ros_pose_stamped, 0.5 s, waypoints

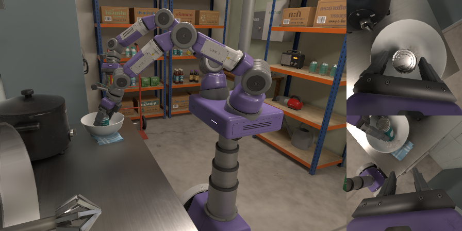R 540 -324 169, 26 42 -87, 85 -53 0, 46. L 603 -111 75, 37 -29 -88, -61 -79 0, 82. Camera 679 911 480, -35 -86 -36, -93 37 2
right_pose: {position: {x: 0.5401, y: -0.3242, z: 0.1687}, orientation: {x: -0.844, y: -0.469, z: -0.226, w: 0.126}}
right_gripper: {position: 0.0456}
left_pose: {position: {x: 0.6034, y: -0.1108, z: 0.0746}, orientation: {x: 0.918, y: -0.313, z: 0.230, w: 0.079}}
left_gripper: {position: 0.0821}

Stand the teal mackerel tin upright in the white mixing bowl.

right_pose: {position: {x: 0.5398, y: -0.3241, z: 0.1689}, orientation: {x: -0.845, y: -0.469, z: -0.225, w: 0.125}}
left_pose: {position: {x: 0.5769, y: -0.0480, z: 0.1459}, orientation: {x: 0.918, y: -0.313, z: 0.229, w: 0.078}}
